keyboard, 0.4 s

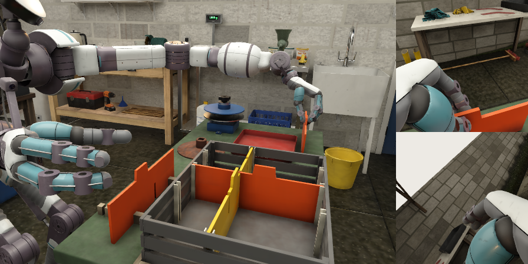R -115 160 377, 100 0 4, 4 -13 -99, 119, tips 21 -14 152, 30 130 154, 6 130 155. L 412 335 1110, -11 89 -45, -95 4 32, 0, tips 22 -48 153, 33 -69 154, 9 -68 154. Base. Camera 1232, 0 33 94, 100 -1 0

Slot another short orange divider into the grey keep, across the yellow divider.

L> r44 w1 x1
